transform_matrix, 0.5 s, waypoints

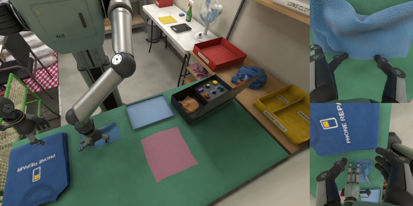R 404 -294 178, 0 0 -100, -100 0 0, 70, tips 0 -45 145, 23 42 147, 0 43 147, -23 43 147. L 469 -78 19, 0 -1 -100, 12 99 -1, 65, tips 0 42 145, 23 -97 134, 0 -41 146, -23 -101 130. Base. Camera 863 120 820, -55 21 -81, 36 93 0
right matrix: 0.000 -1.000 0.003 0.404 -1.000 0.000 0.000 -0.294 0.000 -0.003 -1.000 0.178; gripper: 0.070; thumb: 0.000 -0.045 0.145; index: 0.023 0.042 0.147; middle: 0.000 0.043 0.147; ring: -0.023 0.043 0.147
left matrix: -0.992 0.125 -0.002 0.469 0.125 0.992 -0.008 -0.078 0.001 -0.008 -1.000 0.019; gripper: 0.065; thumb: 0.000 0.042 0.145; index: 0.023 -0.097 0.134; middle: 0.000 -0.041 0.146; ring: -0.023 -0.101 0.130
base: 0.000 0.000 0.000

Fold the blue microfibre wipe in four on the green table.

right middle: 0.000 0.043 0.146
left matrix: -0.992 0.124 -0.002 0.470 0.125 0.992 -0.008 -0.078 0.001 -0.008 -1.000 0.015; gripper: 0.066; thumb: 0.000 0.043 0.145; index: 0.023 -0.102 0.129; ring: -0.023 -0.103 0.129
